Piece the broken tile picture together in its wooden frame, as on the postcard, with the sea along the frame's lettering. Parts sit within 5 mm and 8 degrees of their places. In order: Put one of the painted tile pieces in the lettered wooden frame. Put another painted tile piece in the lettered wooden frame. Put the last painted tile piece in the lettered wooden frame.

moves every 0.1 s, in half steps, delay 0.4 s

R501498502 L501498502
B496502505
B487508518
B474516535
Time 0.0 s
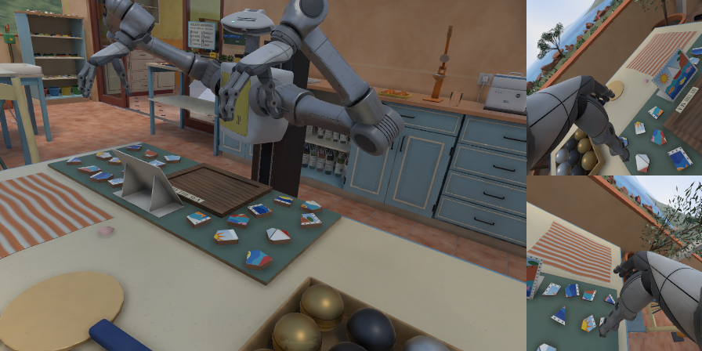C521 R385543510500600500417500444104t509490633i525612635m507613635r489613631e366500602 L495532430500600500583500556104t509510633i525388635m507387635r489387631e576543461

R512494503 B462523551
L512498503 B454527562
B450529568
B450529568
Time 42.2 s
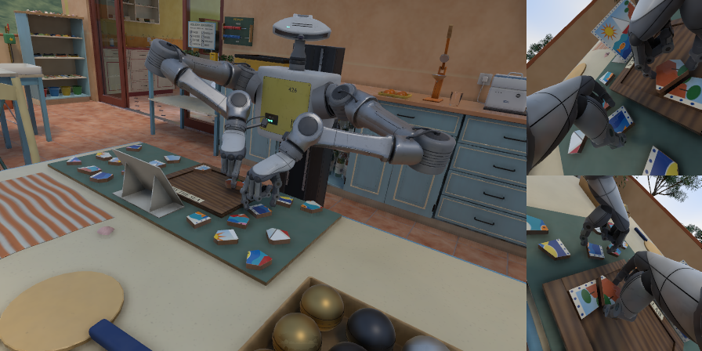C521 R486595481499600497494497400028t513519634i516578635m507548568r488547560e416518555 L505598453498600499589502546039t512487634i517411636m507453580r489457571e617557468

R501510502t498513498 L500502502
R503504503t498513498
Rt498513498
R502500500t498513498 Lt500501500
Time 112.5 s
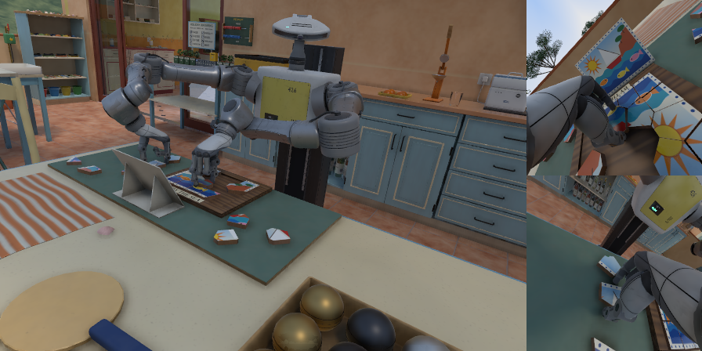C521 R416601523501600501581498559035t513515634i517586635m507547580r489544572e392530588 L462597482496598483558516580031t513485634i516422636m507453575r489456567e553548461

Lt499493500i501506499m500500499r500500499
L500504500t499492500m500500498r500500498
Rt501502500i500497500 Lt500496500i501503500m500500499r500500499
Rt501504500i500495500 L502504500500500498500t500500499i500499500m500500501r500500501
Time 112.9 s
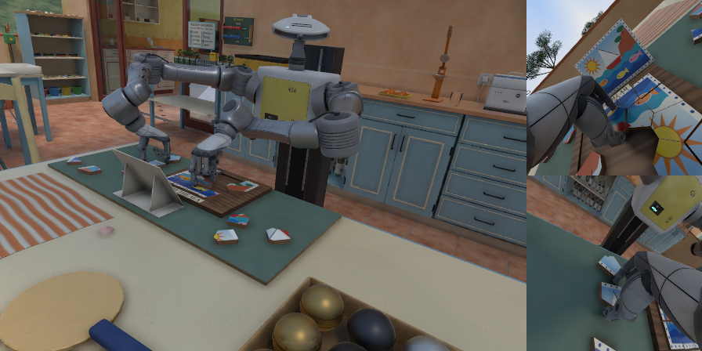C521 R416601523501600501581498559035t513516634i517586635m507547580r489544572e392530588 L462597482496598483558516580031t513485634i516422636m507453575r489456567e553548461

Lt500501499
Rt501504500i500495500 Lt500501500i500499500
Ri500496500 Lt500501500i500498500
Rt501504500i500496500 Lt500501500
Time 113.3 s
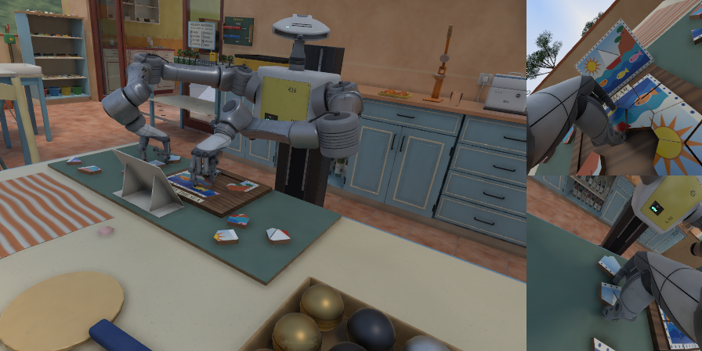C521 R416601523501600501581498559032t513517634i517583635m507547580r489544572e392530587 L462597482496598483558516580031t513485634i516422636m507453574r489456566e553548461

Rt501504500i500496500 Lt499505500i500493500
Rt501505500i500495500 Lt499503500i500489500m500500503r500501502
Rt500502500i500499500 Lt500501500i501488500m500500504r500501504
Rt500506499i500495499m500500498r500500498 Lt500498500i500491500
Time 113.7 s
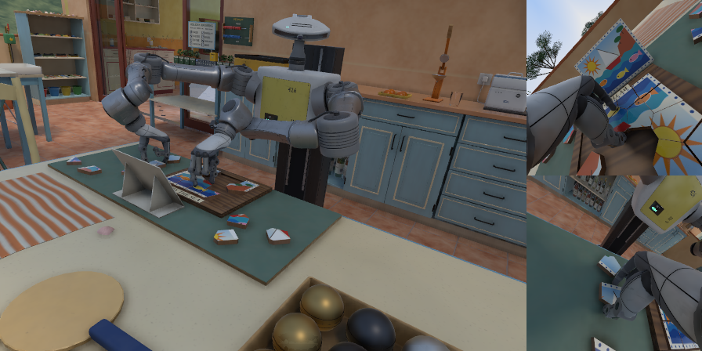C521 R416601523501600501581498559026t514520634i517578635m507547580r489544572e392530588 L462597482497598483558516580033t513487634i516421635m507453575r489456566e552548461

R501492502t500506499m500500496r500500497 L502496500i500499500m500500502
R501480502t500508499i500493499r500500497 L504486501t501497500i500503500r500500501
R502468500t501507499m500500497r500500497 L505478497500500502500i500504500m500500501e509484496
R504462501t500507499i501493499m500500497r500500497 L506474491501502502500i500503500
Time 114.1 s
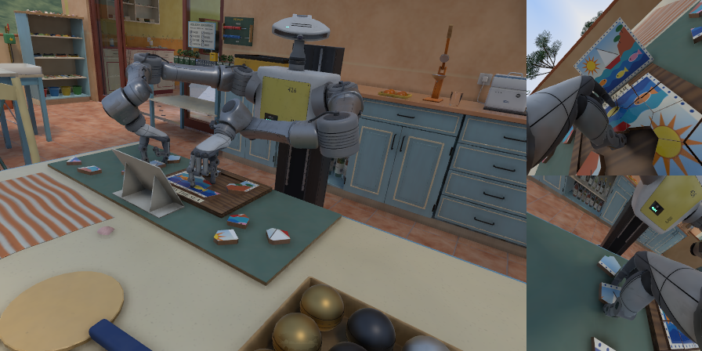C521 R416601523501600501581498559024t514522634i517577636m507547579r489544571e392530588 L462597482497599483559515580042t512490634i517409635m507453579r490457570e553548461

R513462497t500507499m500500497r500500497 L512476476502504500500t500502500i500498500
R527466492500500498500t500507499m500500497r500501497 L519478455504508499500
R549470483e512486474 L527480428506510499500
R576474474503502497500e518488459 L536484406506512499500
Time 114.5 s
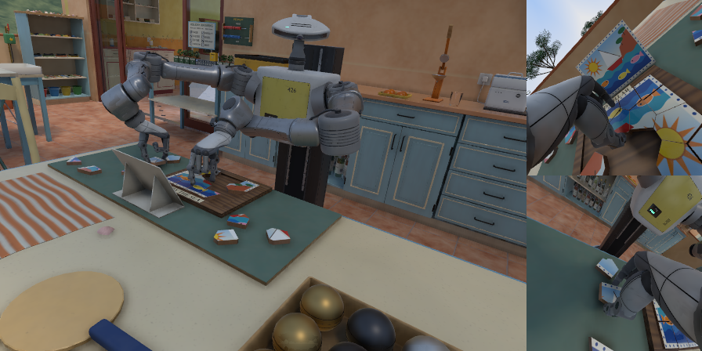C521 R416596523501600501581498559023t514523634i516577636m507547575r489544567e392528588 L463594481496599483559516579038t512487634i516412635m507453580r489457571e554545460

R596480467e524490450 L544490391506512499500
R609488464503502497500e528498441 L545494385506512499500
R615494463t500507499m500500499r500501499e531508437 L543498385506510499500
R616496461501502496500t500507499e536508432 L541496384504510501500
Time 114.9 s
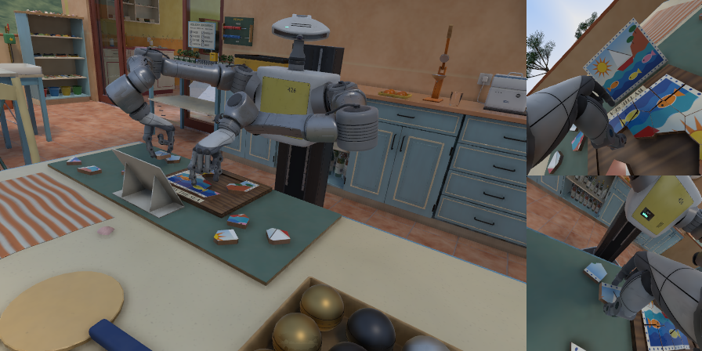C521 R425590520503600502581497559023t514523634i516577636m507547572r489545564e394524584 L467590468497599487564512576041t512489634i516410635m507453580r489457571e568541458

R616500461501502496500t500507499e540510433 L543500385504512501500
R613502463501502496500t500507499e544510432 L543504387506512499500
R605506465501502496500t500507499e545510437 L538506396506510499500
R589510471501502496500t500507499e541514446 L533508411504510499500
